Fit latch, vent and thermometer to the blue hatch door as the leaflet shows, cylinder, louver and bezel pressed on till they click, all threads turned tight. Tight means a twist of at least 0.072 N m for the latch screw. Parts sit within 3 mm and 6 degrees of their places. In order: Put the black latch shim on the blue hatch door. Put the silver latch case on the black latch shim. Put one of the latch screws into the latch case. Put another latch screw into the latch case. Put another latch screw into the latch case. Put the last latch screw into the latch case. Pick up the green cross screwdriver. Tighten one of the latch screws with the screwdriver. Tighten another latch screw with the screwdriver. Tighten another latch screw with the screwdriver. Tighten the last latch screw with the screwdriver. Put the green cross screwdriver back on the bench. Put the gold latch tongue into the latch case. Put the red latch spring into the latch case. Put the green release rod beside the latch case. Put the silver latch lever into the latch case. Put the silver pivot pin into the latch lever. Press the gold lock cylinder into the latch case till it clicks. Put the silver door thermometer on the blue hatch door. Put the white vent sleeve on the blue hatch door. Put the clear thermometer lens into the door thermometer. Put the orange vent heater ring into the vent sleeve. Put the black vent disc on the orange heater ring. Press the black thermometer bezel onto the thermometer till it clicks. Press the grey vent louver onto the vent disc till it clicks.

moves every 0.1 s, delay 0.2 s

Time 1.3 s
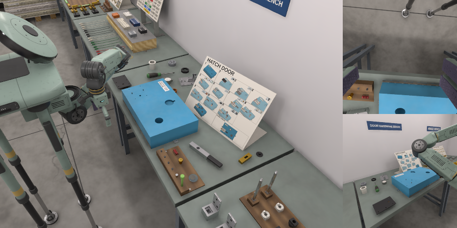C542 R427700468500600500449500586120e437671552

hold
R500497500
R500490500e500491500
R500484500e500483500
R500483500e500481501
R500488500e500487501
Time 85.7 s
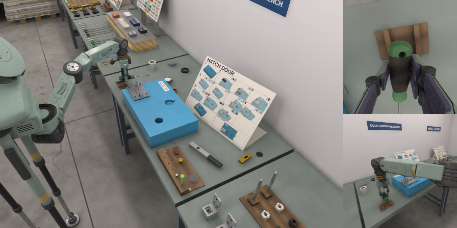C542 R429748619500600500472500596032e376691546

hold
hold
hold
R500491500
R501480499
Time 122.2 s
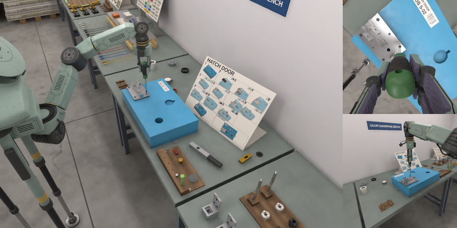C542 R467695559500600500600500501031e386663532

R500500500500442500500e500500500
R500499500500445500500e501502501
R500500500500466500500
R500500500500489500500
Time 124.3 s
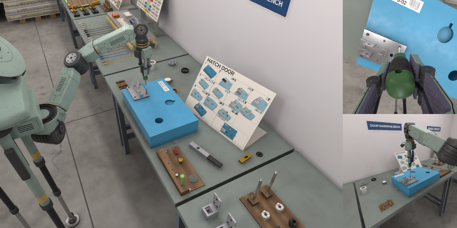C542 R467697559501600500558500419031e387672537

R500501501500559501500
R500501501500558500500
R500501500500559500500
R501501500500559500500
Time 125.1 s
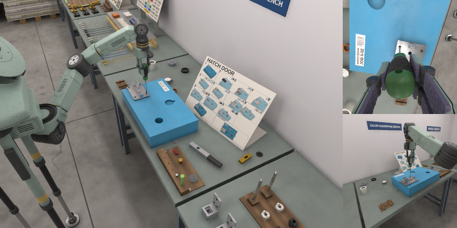C542 R467697559500600500408500461031e389676538

R500501500500558501500
R500501500500558501500e500499499
R500500500500554501500
R500496500500533501500e501495497
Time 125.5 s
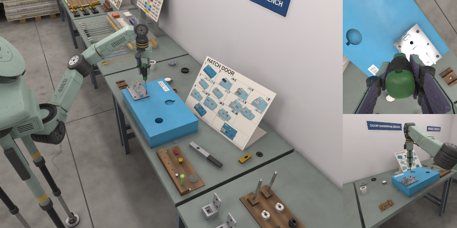C542 R468697559500600500408500538031e389677538

R499492500500508500500e501490496
R499492499500477500500e500491496
R500497499500453500500e499492497
R501500500500442500500
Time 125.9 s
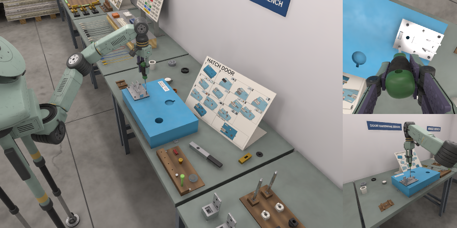C542 R467695559500600500420500560031e389674537

R500500500500442500500
R500499501500442500500
R500499500500443500500
R500500500500442500500
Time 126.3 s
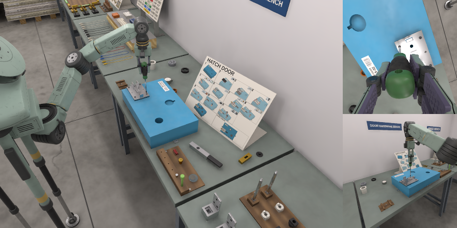C542 R468695559500600500403500476031e389670536

R500499500500440500500
R499499500500442500500
R500500500500442500500
R500500500500442500500
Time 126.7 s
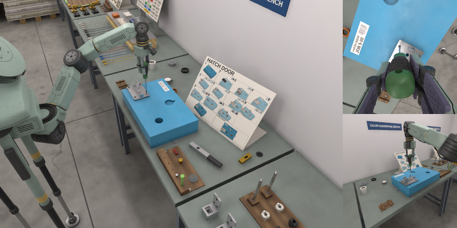C542 R467695559500600500458499409031e388667534

R500500500500442500500
R500499500501442500500
R500499500501441500500e499496497
R500500500500442500500
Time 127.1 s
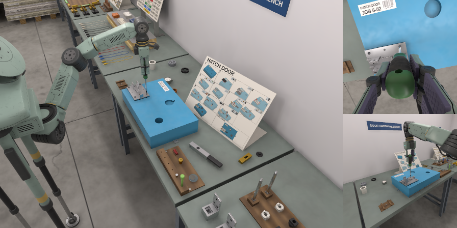C542 R467695559500600500545500411031e387664532

R500500500500441500500e500501501
R500499500500442500500e500502502
R500500500500441500500
R500500500500440500500e500501500
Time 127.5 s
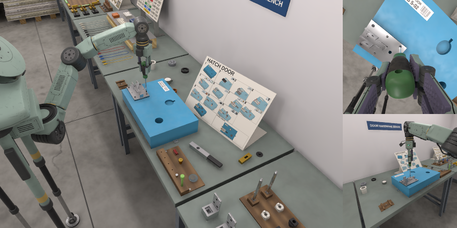C542 R467695559500600500598500478031e387664532

R500499499500442500500
R500500500500442500500e500499499
R500499500500444500500e500501501
R500500500500465500500
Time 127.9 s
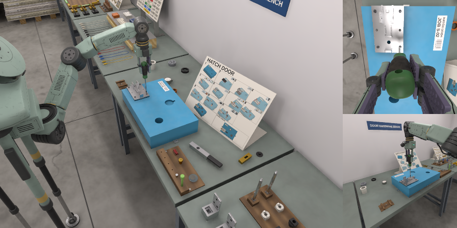C542 R467695559500600500578500563031e386663532

R500500500500489500500
hold
R500499500500500500500
R500500500
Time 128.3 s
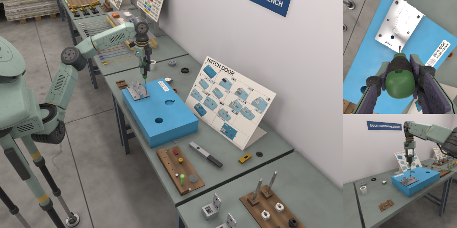C542 R467695559500600500555500584031e386664532

R501501499
R501503499
R501505499
R500507500500503500500
R499505500500520500500
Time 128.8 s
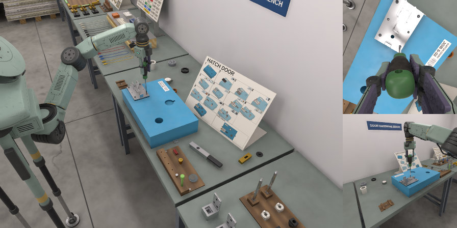C542 R468696559500600500555500583031e386664533

R499502500500538500500
R499501500500546500500
R499501500500548500500
R499501500500547500500
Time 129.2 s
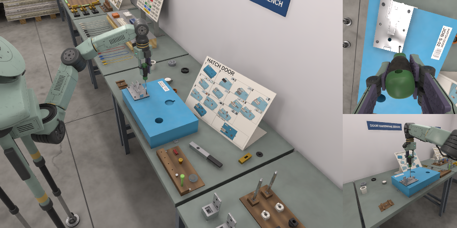C542 R468697559500600500583500556031e386666534

R499501500500547500500
R499501500500547501500
R499501500500543501500
R499501501500527501500
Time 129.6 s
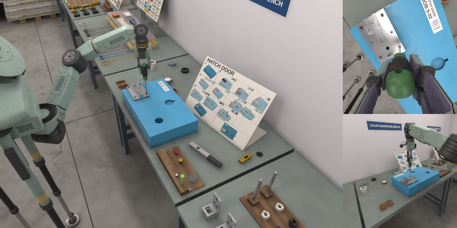C542 R467697558500600501598500478031e386669536

hold
hold
R500501500500500501500
hold
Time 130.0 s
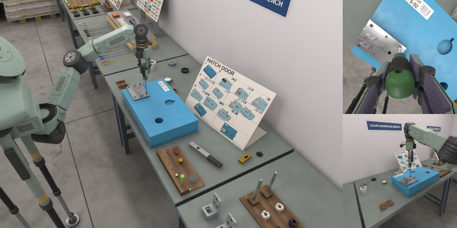C542 R467697559501600500590500456031e386670536

R500501500500501501500
R499502500500508501500
R499503500500516501500
R500503501500520501500
R500503501499520501500
R500503501500520501500
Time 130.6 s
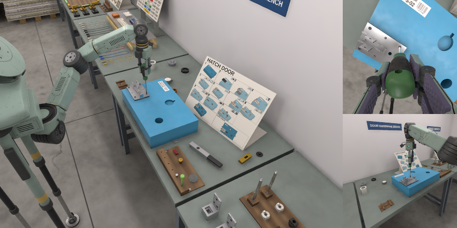C542 R467697559501600500581500442031e387671537

R500503500500520501500
R500503500500520501500
R500503501500520501500
R500503501500520501500
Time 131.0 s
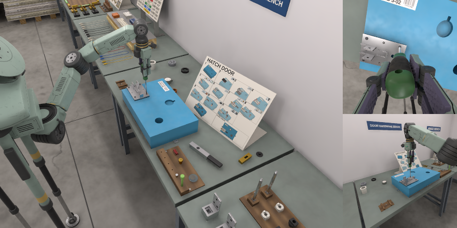C542 R467697559500600500560500420031e387672537

R500503500500520501500
R500503500500520501500
R500503500500520501500
R500503501500521501500
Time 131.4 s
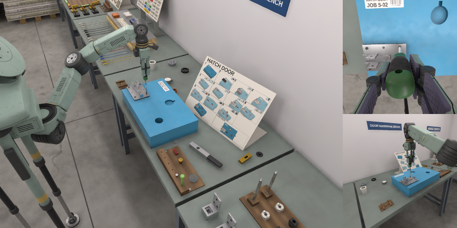C542 R467697559500600500534500406031e387673537

R500503501500520501500
R500503501500520501500
R500503500500520501500
R500503500500515501500
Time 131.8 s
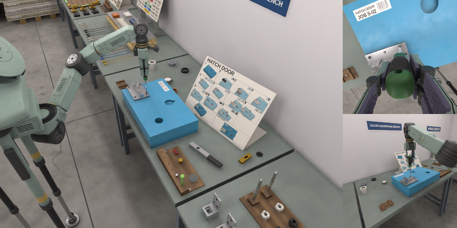C542 R467697559500600500505500400031e388674538

R500500500500494500500
hold
hold
hold
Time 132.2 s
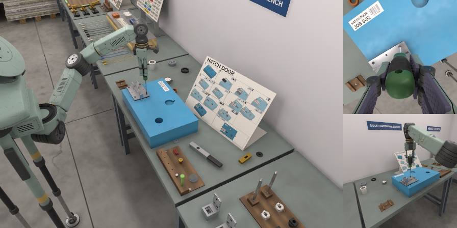C542 R467697559500600500495500400031e388674538

hold
R501501500500505500500
R501502500500509500500
R501502500500510500500
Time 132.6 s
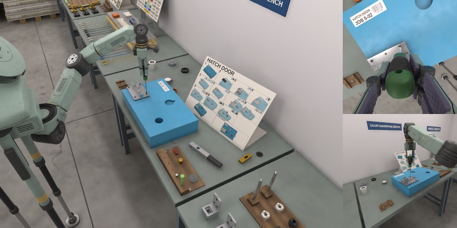C542 R467697559500600500497500400031e388674538

R501502500500510500500
R501502500500506500500
hold
hold
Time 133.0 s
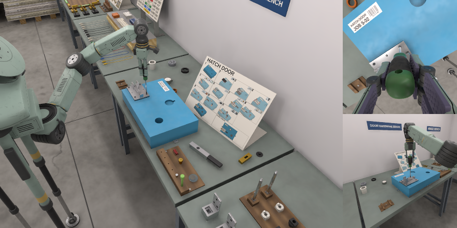C542 R467697559500600500485500401031e388674538

R500493501
R500485502500498500500
R498483504501484499500
R495491507501468499500
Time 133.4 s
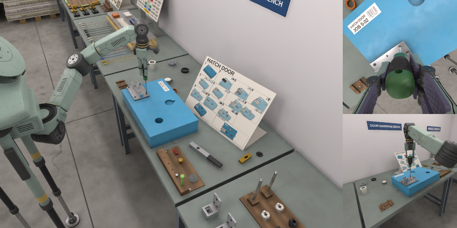C542 R468697559499600499484499401031e390673537

R494500512500456500500
R493502514500449501500
R492500515500446500500
R493499515500445500500
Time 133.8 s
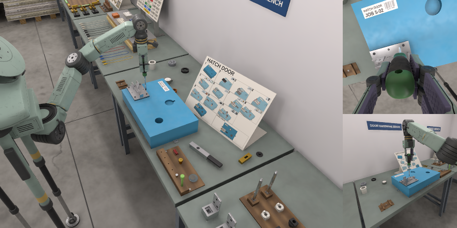C542 R466693563500600500536500407031e389670536

R493500515500444500500
R493500515501444500500
R492500516501443500500
R492500515500444500500
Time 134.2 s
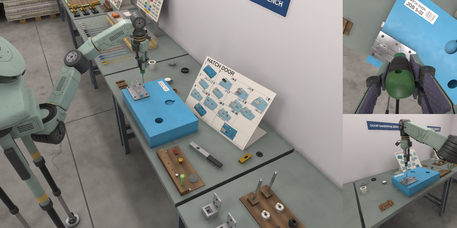C542 R462693570500600500594500465031e388669535

R493500514500445500500
R493499514501444500500
R493499514501448500500
R494500512500455500500
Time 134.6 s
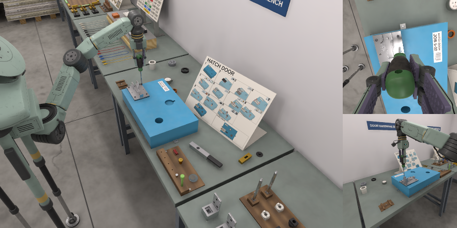C542 R459693577500600500588500548031e388667534

R496500509500465500500
R497500507500474500500
R497502504500484500500
R498504502500492500500
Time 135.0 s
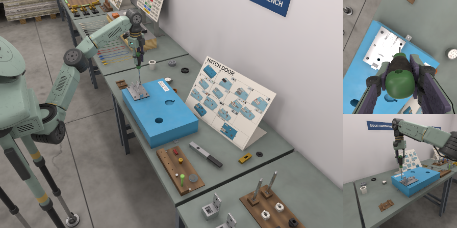C542 R457693581500600500544500590031e389667533

R499503501500497500500
R500501501500499500500
hold
hold
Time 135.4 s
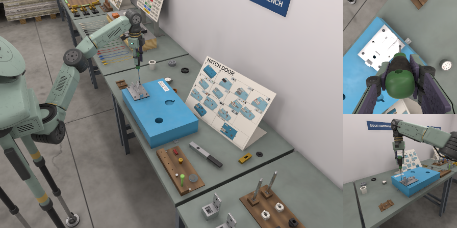C542 R456694582500600500533500595031e388667534

R501500499
R501502499
R501505499
R500507499500504500500
R500505499500525500500
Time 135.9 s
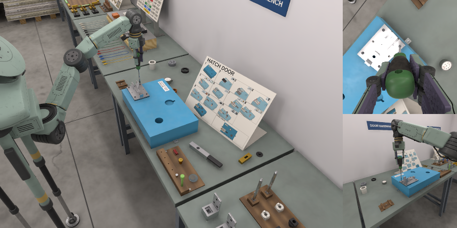C542 R457695582500600500532500595031e388667534

R499502499500547500500
R499502500499556500500
R499502500499559500500
R499502500499560500500
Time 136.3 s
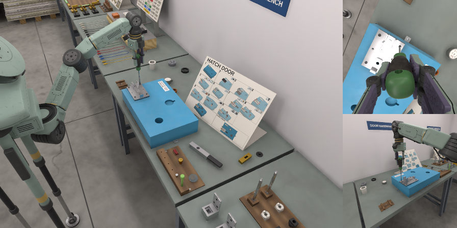C542 R456696582500600501572499569031e386669535

R499502500499559500500
R498501500500558500500
R499501501500560500500
R499501502499559500500
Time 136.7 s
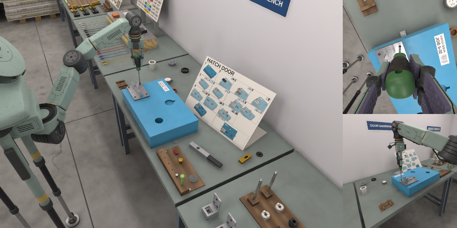C542 R456696582500600500599500487031e386670536

R500501501500558500500
R500501501500559500500
R500501501500558500500
R501501501500559500500
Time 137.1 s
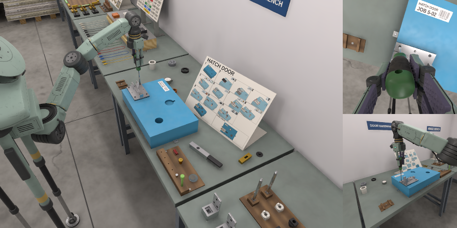C542 R456696582500600500551500414031e386672537

R501501501500559500500
R501501501500559500500
R501501500500560500500
R502501499500558500500
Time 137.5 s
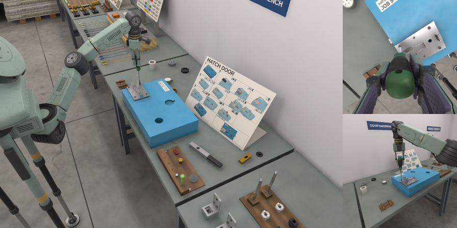C542 R456696583500600500476500403031e387673537

R501501499500558500500
R501501499499558500500
R500501500499560500500
R500501500499559500500
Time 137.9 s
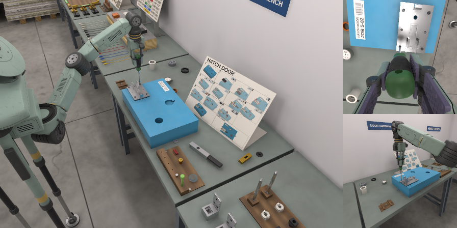C542 R456696583500600501405500469031e388674538

R500501499499555500500
R500496499500534500500
R500492499500507500500
R500492500499477500500
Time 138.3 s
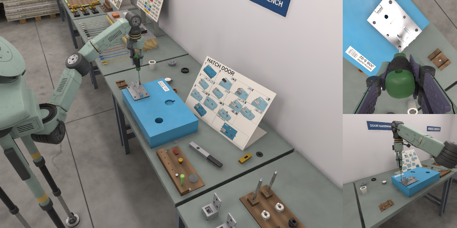C542 R456696582500600500413500549031e388675538

R500497500500453500500
R500500501500444500500e498494498
R500500501500441500500
R500499500500440500500
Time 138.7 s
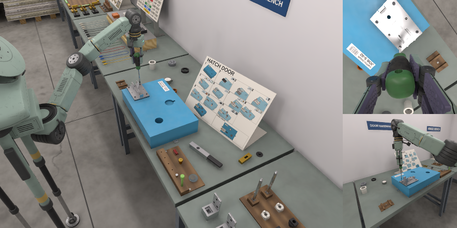C542 R456694582500600500400500507031e389672537

R500499500500441500500
R499500500500440500500
R499500500500441500500
R500499500500441500500
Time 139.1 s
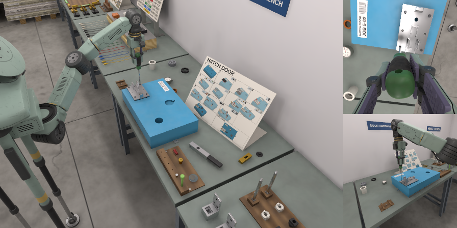C542 R456694583500600500432500427031e389671536

R500499500500442500500
R500500500500441500500
R499500500500440500500
R499500500500440500500
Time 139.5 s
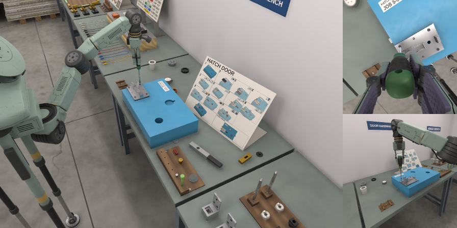C542 R456694583500600500503500400031e389670536

R500500500500442500500
R501499500500441500500
R500499499500442500500
R500499499500441500500
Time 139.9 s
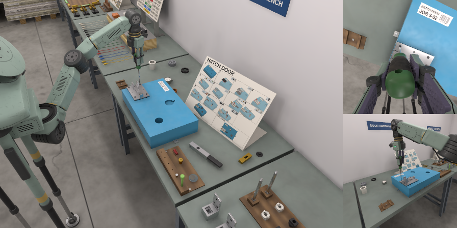C542 R456694583500600500581500442031e388669535

R499500500500442500500
R500500500500442500500
R500500500500441500500
R501499499500440500500
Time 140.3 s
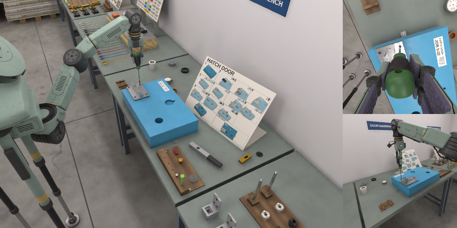C542 R456694582500600500593500536031e387667534

R500500500500445500500
R500500500500466500500
hold
hold
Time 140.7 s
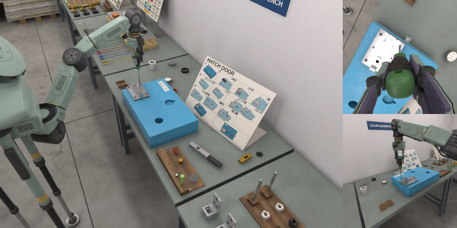C542 R456694582500600500537500593031e387665533

R501499500500500500500
hold
R500500500
hold
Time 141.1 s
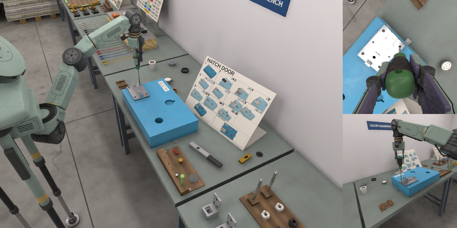C542 R456694582500600500532500595031e388665533

R500502499
R501504499
R501505500
R500506500500504500500
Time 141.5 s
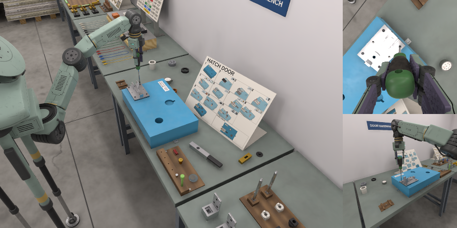C542 R456695582500600500533500595031e387665533

R499505499500524500500
R499503499500547500500
R499502500499557500500
R499502500499559500500
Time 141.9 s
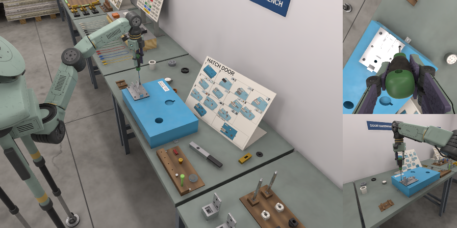C542 R456696582500600501564499577030e385666534

R499502500500559500500
R499502500500559500500
R499502501499558501500
R500502501500559501500
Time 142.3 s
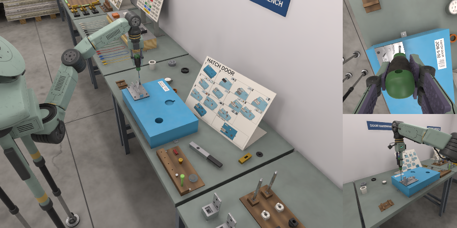C542 R456697582501600501600499497030e385668536

R500502501500559501500
R499502501500560500500
R500502501500558500500
R500502501500558501500
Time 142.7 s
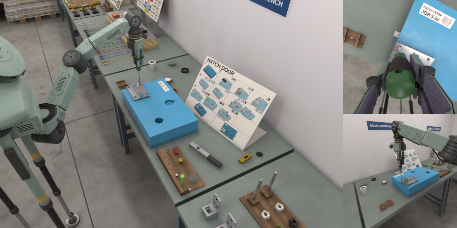C542 R456697582501600500560500420030e385670537

R501502501500559501500
R500502501500559500500
R500502501500558500500
R501502501500558500500
